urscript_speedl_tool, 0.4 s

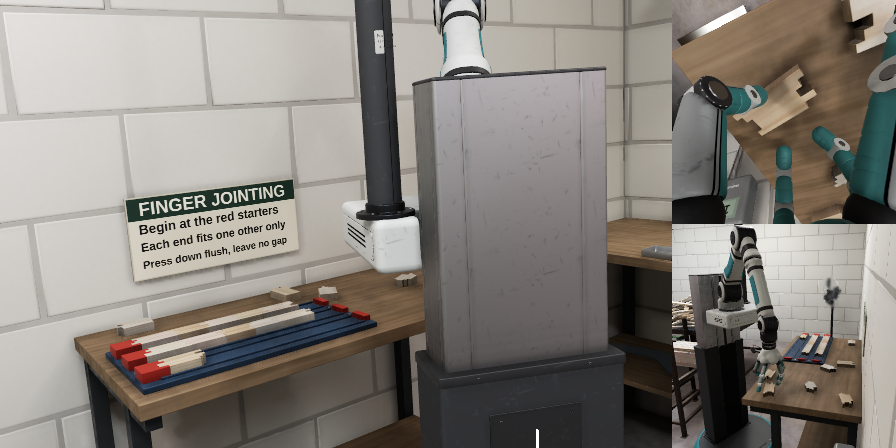R 301 384 1576, -1 100 0, -75 -1 66, 61, tips 0 -38 147, 112 -37 130, 23 31 146, -22 31 146, -113 -36 129. Base. Camera 439, -1 15 99, 100 7 0

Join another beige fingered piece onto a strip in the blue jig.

speedl(in_tool([-0.013, -0.008, 0.002, 0.00, -0.01, -0.02]), a=5)
rq_move(156)
set_thumb([0.000, 0.000, 0.000])
set_index([0.000, 0.000, 0.000])
set_middle([0.000, 0.000, 0.000])
set_ring([0.000, 0.000, 0.000])
set_little([0.000, 0.000, 0.000])
set_base([0.000, 0.000, 0.000])
